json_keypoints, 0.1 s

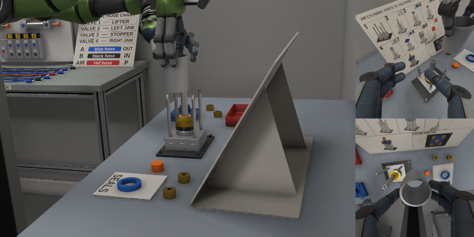R 544 -85 237, 0 -2 -100, -4 -100 2, 49, tips 0 -33 144, 12 34 146, -12 33 146. L 524 63 212, 71 -41 -58, -62 -75 -22, 36, tips 0 27 145, 12 -26 147, -12 -25 147. Base. Camera 836 -1016 387, -29 92 -28, 96 28 -5
{"right": {"points": [544.6, -82.1, 357.4, 545.5, -50.5, 236.6, 543.0, -119.7, 238.3], "thumb": [0.0, -32.8, 144.4], "index": [11.5, 33.7, 146.4], "middle": [-11.5, 33.4, 146.4]}, "left": {"points": [439.3, 112.6, 281.2, 506.8, 42.3, 205.9, 541.3, 84.1, 218.3], "thumb": [0.0, 27.1, 145.5], "index": [11.5, -26.0, 146.5], "middle": [-11.5, -25.1, 146.6]}, "base": [0.0, 0.0, 0.000]}

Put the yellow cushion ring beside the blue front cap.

{"right": {"points": [549.5, -143.0, 324.6, 550.9, -119.0, 203.9, 547.1, -173.0, 205.3], "thumb": [0.0, -16.9, 140.5], "index": [11.5, 19.8, 143.4], "middle": [-11.5, 19.4, 143.4]}, "left": {"points": [457.0, 72.2, 280.5, 512.5, -7.9, 205.2, 553.3, 28.2, 217.6], "thumb": [0.0, 26.5, 145.4], "index": [11.5, -25.5, 146.4], "middle": [-11.5, -25.6, 146.5]}, "base": [0.1, 0.0, 0.000]}
